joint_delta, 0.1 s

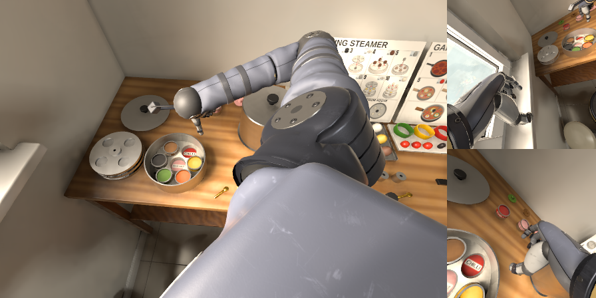R joints 43 72 -70 125 32 -97 110, 404 -389 981, -9 -5 -99, 54 -84 0, 45, tips 15 6 124, 15 87 125, 7 44 72, -10 40 63, -22 39 57. L joints 72 77 -45 127 97 -78 11, 420 260 1256, 0 0 -100, -77 63 0, 40, tips 15 -9 124, 15 -84 126, 6 -44 74, -10 -40 66, -21 -39 59. Torso joints 832. Base. Head -56 58. Camera 88 -58 1529, 30 -44 -85, -83 -56 0

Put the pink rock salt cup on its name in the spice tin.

R500536522424527571457500t500501500i500500500m500500502r500500502l500501502 L500499500500499499500500t500500500i500501500m500500500r500500500l500500500 B500500500
